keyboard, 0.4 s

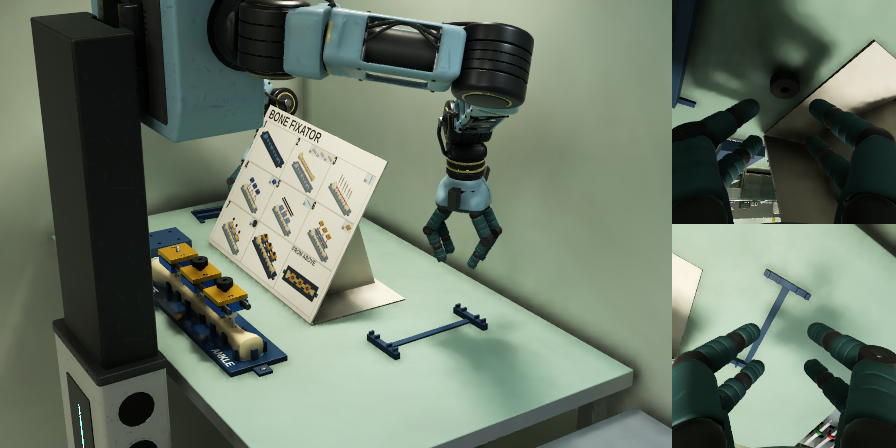R 200 655 1506, 0 100 0, 88 0 -47, 38, tips 18 -27 131, 19 27 131, -19 26 131, -19 -26 131. L -177 747 1964, -24 86 -44, 88 0 -48, 40, tips 19 28 131, 19 -28 131, -19 -28 131, -19 28 131. Base. Camera 795, 0 37 93, 100 0 0

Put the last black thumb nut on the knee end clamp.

L> f16
